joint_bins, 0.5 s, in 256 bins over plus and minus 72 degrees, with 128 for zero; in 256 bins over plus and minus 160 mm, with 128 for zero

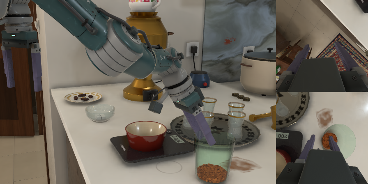R joints 25 36 -22 61 16 -65 50, 403 -443 90, 27 -39 -88, -70 -70 10, 42. L joints 68 11 -85 110 70 -97 97, 242 -1 219, 0 0 -100, 0 -100 0, 80. Torso joints 846. Camera -350 -593 419, 88 40 -27, 41 -91 1

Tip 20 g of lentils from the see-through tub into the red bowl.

128 128 128 128 128 128 128 6 128 128 128 128 128 128 128 255 128
